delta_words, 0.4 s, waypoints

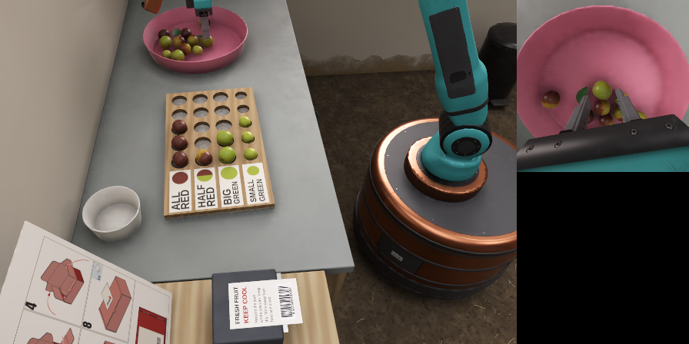R -156 658 1102, 0 100 0, 17 0 -98, 46. Camera 721, 0 77 64, 100 0 0

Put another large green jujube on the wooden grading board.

R right 1 down 34 away 1
